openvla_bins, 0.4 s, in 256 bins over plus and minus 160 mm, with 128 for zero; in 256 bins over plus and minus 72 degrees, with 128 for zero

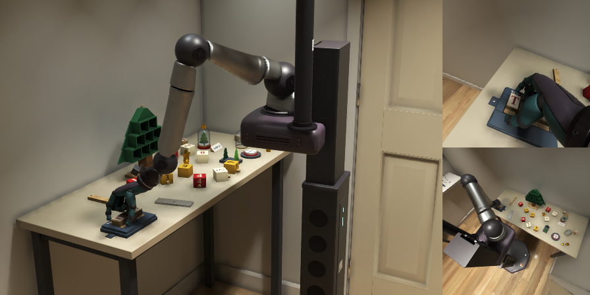R -320 224 1991, -22 98 0, -86 -19 48, 41, tips 15 9 124, 15 84 126, 6 44 74, -10 40 66, -22 39 60. Base. Camera 863, -1 -95 -31

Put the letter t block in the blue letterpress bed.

128 116 124 129 128 128 97 127 129 128 128 128 128 128 128 128 128 128 128 128 128 128 128 128 128
